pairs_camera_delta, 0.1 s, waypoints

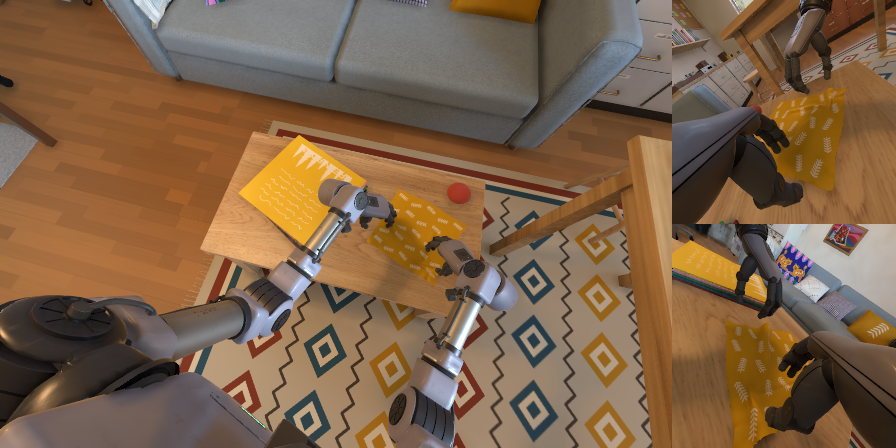R 296 106 828, -10 27 96, -25 -94 24, 51, tips 15 14 124, 23 80 125, 5 80 125, -14 81 121, -35 81 110. L 128 1 870, 13 42 90, -99 16 6, 52, tips 15 -13 124, 24 -80 125, 5 -81 125, -14 -81 122, -35 -81 110. Base. Camera 1299, 0 -36 -93

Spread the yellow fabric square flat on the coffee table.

R: position x=+2 y=-6 z=+1 rotation rx=+0.7 ry=+0.6 rz=+4.2 grip=-1 thumb thumb_x=+0 thumb_y=+0 thumb_z=+0 index index_x=+0 index_y=+0 index_z=+0 middle middle_x=+0 middle_y=+0 middle_z=+0 ring ring_x=+0 ring_y=-1 ring_z=+0 little little_x=+0 little_y=+0 little_z=+0 | L: position x=+4 y=-5 z=+1 rotation rx=-0.3 ry=-0.3 rz=-4.3 grip=-1 thumb thumb_x=+0 thumb_y=+0 thumb_z=+0 index index_x=+0 index_y=+0 index_z=+0 middle middle_x=+0 middle_y=+0 middle_z=+0 ring ring_x=+0 ring_y=+0 ring_z=+0 little little_x=+0 little_y=+0 little_z=+0 | base forward=+0 left=+0 turn_left=+0.0
